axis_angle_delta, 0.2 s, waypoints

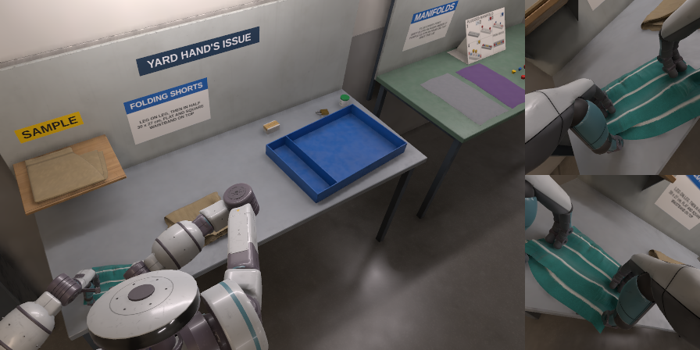R 537 -24 845, -9 3 -100, 96 -28 -9, 53, tips 21 21 153, 30 94 155, 5 95 154. L 607 155 844, -9 3 -100, -93 36 9, 54, tips 21 -20 153, 30 -95 155, 6 -95 154. Base. Camera -345 8 2328, 57 -38 -73, -53 -85 2

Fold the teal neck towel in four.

right position: 2.5 -0.3 -0.3; rotation: 0.18 0.37 0.91 0.2; gripper: 5.5; thumb: 0.0 0.0 0.0; index: -0.1 0.2 -0.1; middle: 0.1 0.2 0.1
left position: 2.5 -0.3 -0.2; rotation: 0.45 -0.60 -0.66 0.3; gripper: 5.5; thumb: 0.0 0.0 0.0; index: 0.0 -0.2 0.0; middle: 0.0 0.0 0.0
base: 0.1 0.0 0.0
